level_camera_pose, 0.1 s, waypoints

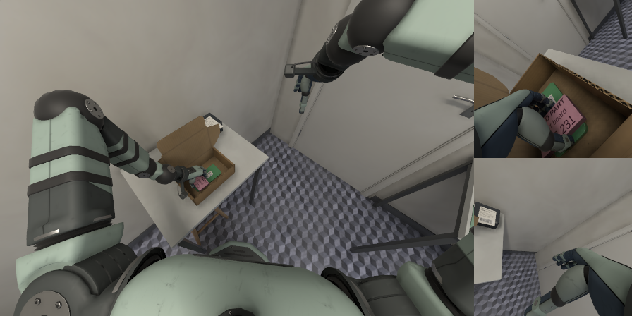R 179 280 392, 0 100 0, 10 0 100, 81, tips 13 -10 103, 18 89 104, 3 90 105, -11 90 102. L -172 663 317, 0 100 -1, -71 -1 -71, 52, tips 13 -7 105, 17 -70 105, 3 -71 105, -10 -72 102. Base. Head 6 56. Camera 686, 0 83 56, 100 0 0
R545570348500600500510500600081t500500500i500500500m500500500r500500500 L457666329500600499429499429052t500500500i500500500m500500500r500500500 B500500500 E500500

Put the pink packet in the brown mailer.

L457666329499600499430499429058t499503500i500496500m500496500r500495500 E498497
